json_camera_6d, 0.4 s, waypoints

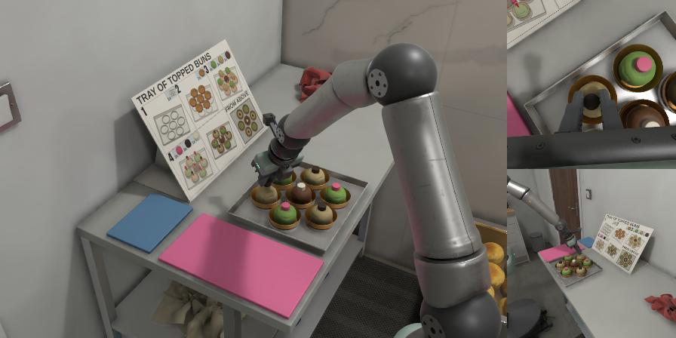R 34 26 1297, -24 48 85, 86 -30 41, 20. Base. Camera 863, 0 -81 -59
{"arm": {"position": [0.034, 0.026, 1.297], "rotation": [-0.449, -0.827, 0.338, 0.861, -0.299, 0.412], "gripper": 0.020}, "base": [0.000, 0.000, 0.000]}

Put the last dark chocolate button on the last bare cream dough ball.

{"arm": {"position": [0.034, 0.030, 1.301], "rotation": [-0.450, -0.827, 0.337, 0.860, -0.300, 0.413], "gripper": 0.016}, "base": [0.000, 0.000, 0.000]}
